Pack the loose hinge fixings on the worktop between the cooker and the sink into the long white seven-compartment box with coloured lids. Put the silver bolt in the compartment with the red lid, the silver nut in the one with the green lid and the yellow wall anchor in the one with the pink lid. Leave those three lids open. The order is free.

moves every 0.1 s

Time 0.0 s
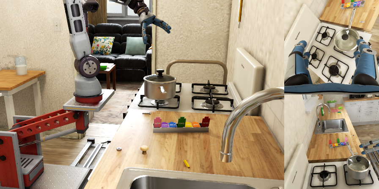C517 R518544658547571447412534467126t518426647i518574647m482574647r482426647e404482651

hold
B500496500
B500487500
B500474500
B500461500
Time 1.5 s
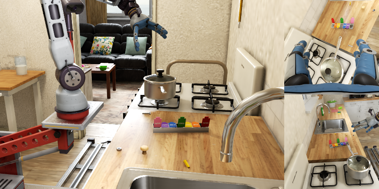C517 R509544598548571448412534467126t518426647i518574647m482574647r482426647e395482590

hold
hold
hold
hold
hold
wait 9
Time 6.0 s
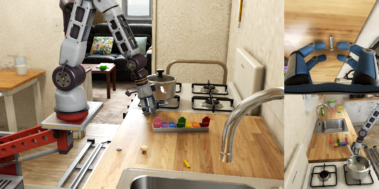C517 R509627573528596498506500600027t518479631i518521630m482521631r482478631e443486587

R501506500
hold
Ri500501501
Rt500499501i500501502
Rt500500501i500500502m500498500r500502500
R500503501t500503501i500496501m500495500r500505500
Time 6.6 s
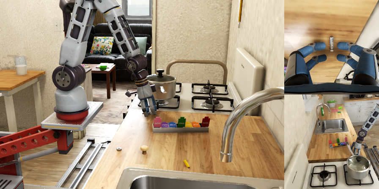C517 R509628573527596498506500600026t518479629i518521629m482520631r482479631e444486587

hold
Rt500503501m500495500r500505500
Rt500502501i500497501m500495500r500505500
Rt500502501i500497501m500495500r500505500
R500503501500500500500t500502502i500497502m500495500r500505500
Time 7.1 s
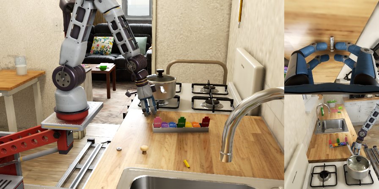C517 R509628573527596498506500600017t518483629i518516629m482513631r482487631e444486587

Rt500503502i500497502m500495500r500505500
Ri500497502m500495500r500505500
Rt500503501i500496501m500495500r500505500
Rt500503501m500495500r500505500
Rt500503501i500496501r500504500
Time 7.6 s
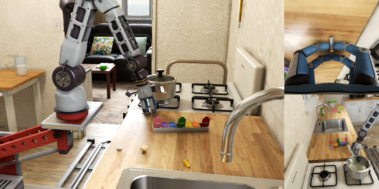C517 R509628573527596498506500600008t518488629i518512629m482507631r482493631e444486587

Rt500503502
Rt500503501i500497501
Rt500499501i500501501r500502498
Rt500499500i500498499m500494496r500506496
Rt500501500i500496499m500493496r500507496
hold
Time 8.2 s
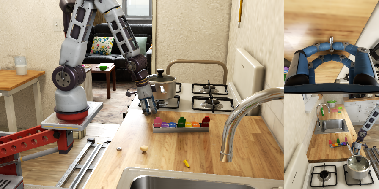C517 R509628573527596498506500600004t518490629i518510628m482506631r482494631e444486587

hold
R498494498501504500500
R496484495502509500500
R494474491504518499500
R493470488505527499500i500499500m500495498r500505498
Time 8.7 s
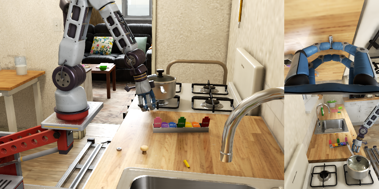C517 R507620570527596497526495596003t518490630i518509629m482506631r482494631e437484588

R493469486506532499500
R494470485506533499500
R495473485506534498500m500494497r500506497
R497476485506535497500t500502499i500498499
R501478484507534496500i500497499m500493497r500507497
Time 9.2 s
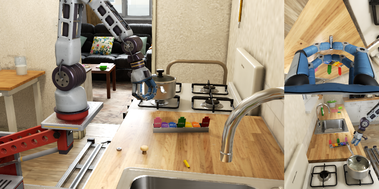C517 R505605562527596491578484561003t518490630i518509630m482506631r482494631e422481591

R503480484507534496500i500497498m500492496r500507496
R505485484508534496500t500503499i500496498r500508496
R508488485508534495500
R511492486509534495500
R511495487510534495500t500503498m500492496
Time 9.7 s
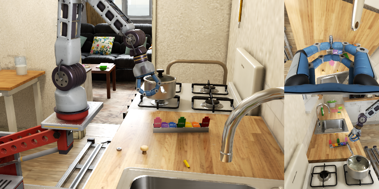C517 R509598554528595489596472499003t518491630i518509630m482506632r482494632e421481591

R512498488510534496500i500495498
R513500489509534496500
R514503490510534495500
R514503492510533495500
R514505493510533495500
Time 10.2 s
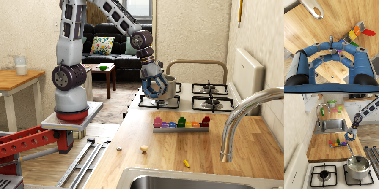C517 R516599548528595489572471437003t518491630i518509631m482505632r482494632e428482587

R515505494510534495500
R515506494510534496500
R516506495510534496500
R517507496510534495500
R518506496510533495500
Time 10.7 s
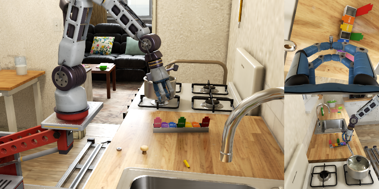C517 R524602546528595489523482404003t518491630i518509631m482505632r482494632e437485584

R519506495510533495500
R519505495510534496500
R520505495510534497500
R522505495510534498500
R523505494511534500500
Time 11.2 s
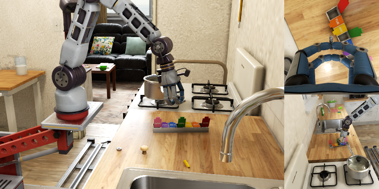C517 R536605543525596489454502411003t518491630i518509631m482505632r482494632e448489580

R524505493511534502500
R525505492511533503500
R526505492510533505500
R527506491509534507500
R529508489508534508500
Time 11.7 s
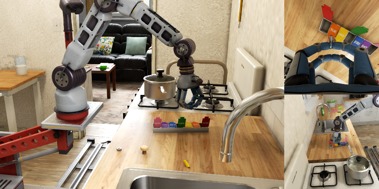C517 R549608539512599495413508451003t518491630i518509631m482505632r482494632e465498573

R531510488506532507500
R530512488504529507500
R522513491502521505500
R513514494501512502500
R505508497500505500500t500502499
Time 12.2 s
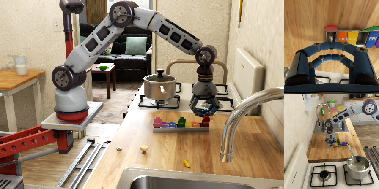C517 R562615534499600500400499496003t518491630i518509631m482505632r482494632e481513567

R501503499i500497498m500494497r500506497
R500499500500500499500
hold
hold
hold
R499509502
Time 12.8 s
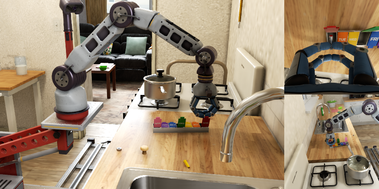C517 R562615534500600500400500496003t518491630i518509631m482506632r482494632e481513567

R499518503500501501500
R500519502
R500513500
R500507500
hold
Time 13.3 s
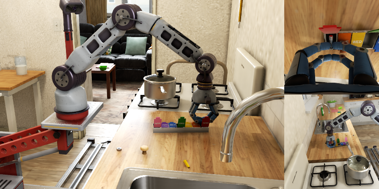C517 R561623535499600500400499497003t518491630i518509631m482506632r482494632e484516566

hold
R500500500
Rt500501499m500495497r500505497
Rt500501500i500499499m500498499r500502499
Rt500499500i500501500m500501500r500499500
hold
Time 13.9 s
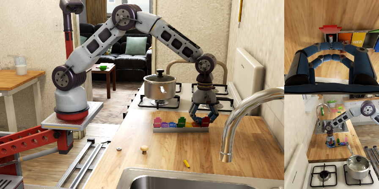C517 R562623535499600500400499497003t518490630i518509630m482507632r482493632e484516566

Rt500498500m500501500r500499500
Rt500495500i500505500m500507499r500494499
Rt500492500i500508500m500510499r500491499
Rt500494500r500492499
Rt500498500i500503500m500505499
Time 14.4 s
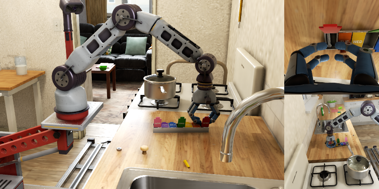C517 R562623535499600500400499497017t518483631i518516630m482515631r482485631e484516566

Ri500501500
Rt500501500
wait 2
R500485500499500498500t500499500i500502500m500501500r500498500
R500469497497499496500t500495500i500505500m500505500r500495500
R499461487492498490500i500505500r500495500
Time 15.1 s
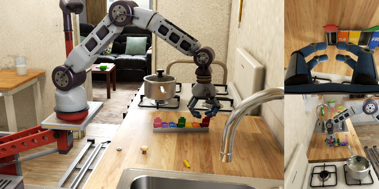C517 R562614534504600496400504496023t518480631i518519630m482519631r482481631e480512567

R499465474489498485500
R497473462489498483500
R498488453490498484500
R498498449493498488500
R497504449496497494500
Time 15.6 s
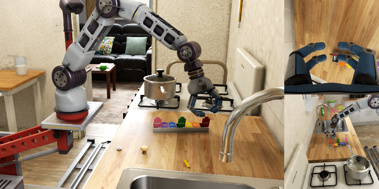C517 R562605510531593481405529489028t518478631i518522631m482522631r482478631e468503564

R494507448497497498500
R491508449498497500500
R486508451499497501500
R482509452499498501500
R477509454497498504500
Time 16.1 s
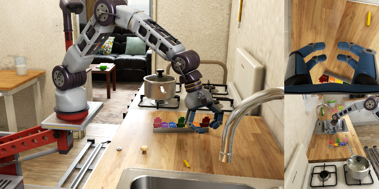C517 R555610483531593480405528483028t518478631i518522631m482522631r482478631e468510550

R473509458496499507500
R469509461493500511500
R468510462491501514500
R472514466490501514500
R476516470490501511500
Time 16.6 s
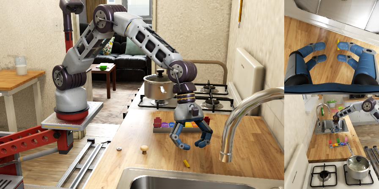C517 R539616462511594467402505481028t518478631i518522631m482522631r482478631e468516541

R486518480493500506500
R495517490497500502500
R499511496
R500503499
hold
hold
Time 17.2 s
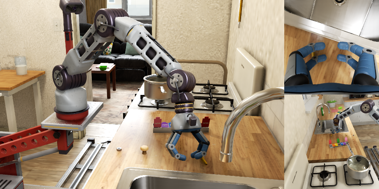C517 R536621457508592463402501481028t518478631i518522631m482522631r482478631e470520539

hold
hold
R510496504501499498500
R520493507502498496500
R527494510500498498500
R529499510498498502500
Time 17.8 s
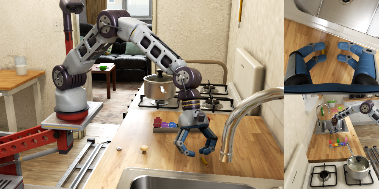C517 R545619461511592463402503478028t518478631i518522631m482522631r482478631e472521540

R524503508498499503500
R515505504498500502500
R506504501499500501500
R502502500
hold
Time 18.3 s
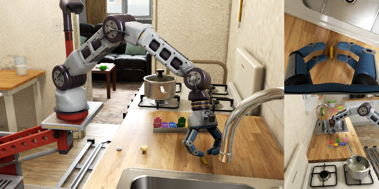C517 R551621462509592462403500478028t518478631i518522631m482522631r482478631e477525541

hold
hold
R501508497t500504500i500497500m500496500r500504499
R502515495t500506500i500495500m500495500r500506499
R502517495m500495500
R501512497500501500500t500503500i500495500m500495500r500505500
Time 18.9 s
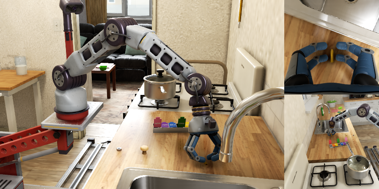C517 R551626460509592462403500478019t518483630i518518631m482518631r482483630e479529539

R501508499t500502500i500495500m500495500r500505500
Rt500502500i500495500m500495501
Rt500503500i500495500m500496501r500504501
Rt500504500i500495500m500496501r500504501
Rt500504500i500495500m500496501r500504501
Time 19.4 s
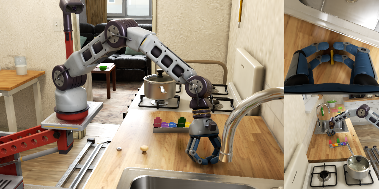C517 R551627460508592462402500479010t518487631i518512631m482512630r482488630e479530539

Rt500504500i500495500m500500501r500500501
Rt500504500i500495500m500501500r500499500
Rt500504500i500496500
Rt500504500
Rt500500499i500499499m500499500r500501500
Rt500501498i500496497m500497499r500503499
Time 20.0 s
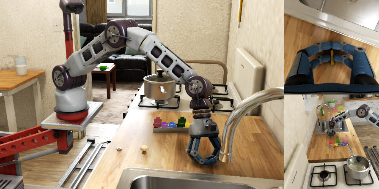C517 R552627460508592462402500479000t518492631i518506631m482511629r482489630e479530538

hold
R499501500500499500500t500501499i500497498
R499493502500497501500
R498483505501493502500
R495475515503483503500
R490474524505474503500
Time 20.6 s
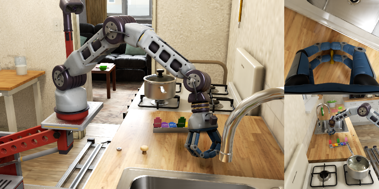C517 R550621463511593465406498465000t518492630i518505630m482511630r482490630e476525540

R488476530504469501500
R487482531502467500500
R487485532499466501500m500498499
R488487532496466503500
R488488532493466505500r500502499
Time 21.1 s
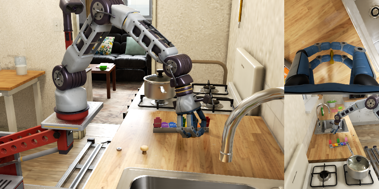C517 R545612479525594477438497421000t518492630i518505630m482511630r482490630e464508549

R488489531492466507500
R487490531491466508500
R487491531491466508500
R487491530490466508500
R486492530490467509500
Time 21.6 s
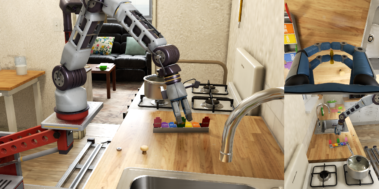C517 R538606496528594478499477403000t518492630i518505630m482511630r482490630e455497561

R485492531491467509500
R484492531491466509500
R483493530491466509500
R482494531492467510500
R481495531495467512500
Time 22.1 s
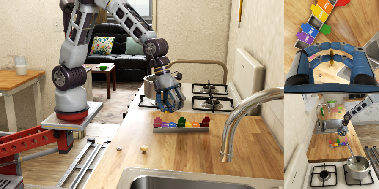C517 R527601514526594478565466432000t518492630i518505630m482511630r482490630e446489572

R480497532498467515500
R479502532501468517500
R480508530505470517500
R483520524508471516500
R488529516509473513500
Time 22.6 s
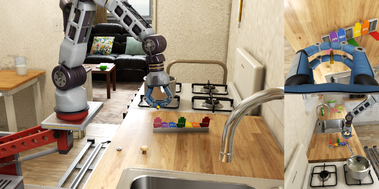C517 R516605531507599493598492482000t518492630i518505630m482511630r482490630e444488575

R493528508506481508500
R497522502503489504500
R499513500
hold
hold
